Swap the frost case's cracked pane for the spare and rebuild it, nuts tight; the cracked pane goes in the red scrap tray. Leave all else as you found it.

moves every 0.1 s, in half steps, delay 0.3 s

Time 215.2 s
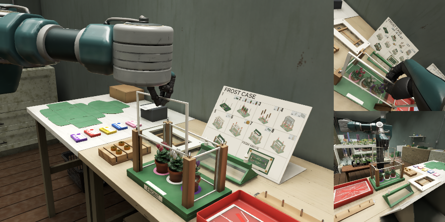C519 R494567465505600495575500566000t515541624i523556625m506555625r490543555l478542551e489518369

R500500500501498503500
R497500497503502503500
hold
R496498499
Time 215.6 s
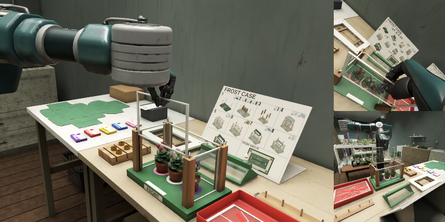C519 R494567465505600495575500566000t515541624i523556625m506555625r490543555l478542551e489518369

hold
hold
R497518497502500501500
R496540492503500503500
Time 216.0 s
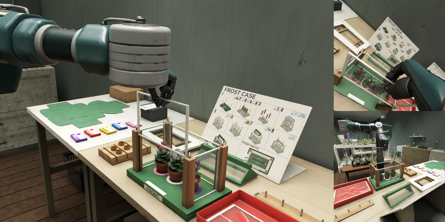C519 R494567464503600497576500565000t515541624i523556625m506555625r490543555l478542551e488518367

R497556491503500503500
R498566493504500501500
R499578497
R498586499e501518504
